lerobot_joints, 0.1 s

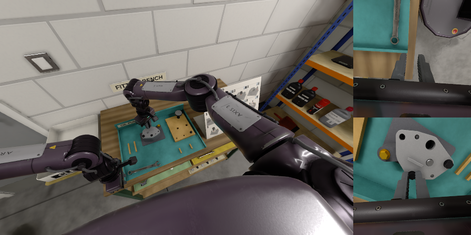R joints 85 -6 -109 47 -73 8 -74, 557 30 885, 0 0 -100, -63 77 0, 11. L joints 97 49 -124 134 -65 -16 -94, 292 180 898, 0 0 -100, -100 -9 0, 20. Torso joints 785. Base. Camera 128 -19 1488, 58 -18 -79, -29 -96 0
{"right_j1.pos": 84.6, "right_j2.pos": -6.2, "right_j3.pos": -108.7, "right_j4.pos": 47.4, "right_j5.pos": -72.6, "right_j6.pos": 8.0, "right_j7.pos": -73.7, "right_grip.pos": 10, "left_j1.pos": 97.0, "left_j2.pos": 48.7, "left_j3.pos": -124.3, "left_j4.pos": 134.3, "left_j5.pos": -65.2, "left_j6.pos": -16.5, "left_j7.pos": -94.4, "left_grip.pos": 18, "t1.pos": 784.9, "forward.pos": 0.0, "left.pos": 0.0, "turn_left.pos": 0.0}

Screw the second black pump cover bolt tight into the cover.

{"right_j1.pos": 83.9, "right_j2.pos": -6.1, "right_j3.pos": -107.6, "right_j4.pos": 47.2, "right_j5.pos": -73.1, "right_j6.pos": 6.8, "right_j7.pos": -48.2, "right_grip.pos": 0, "left_j1.pos": 96.9, "left_j2.pos": 48.7, "left_j3.pos": -124.4, "left_j4.pos": 134.2, "left_j5.pos": -65.1, "left_j6.pos": -16.6, "left_j7.pos": -94.5, "left_grip.pos": 18, "t1.pos": 785.9, "forward.pos": 0.0, "left.pos": 0.0, "turn_left.pos": 0.0}
